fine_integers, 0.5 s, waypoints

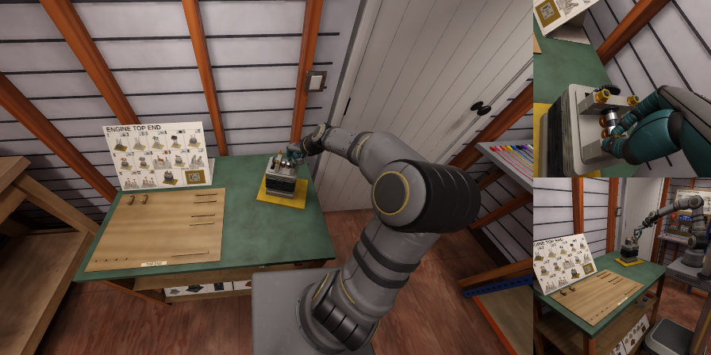R 523 24 229, 1 1 -100, 88 47 1, 0, tips 16 31 104, 14 48 105, 6 38 58. Base. Camera 17 155 745, 65 -4 -76, -6 -100 0
52287,2395,22901,16162,26919,140,0,1605,3088,10436,1399,4847,10477,556,3794,5832,0,0,0

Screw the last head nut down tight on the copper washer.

52363,2155,22868,16185,26893,130,319,104,2953,10443,2376,5034,10505,556,3788,5748,2,3,-1
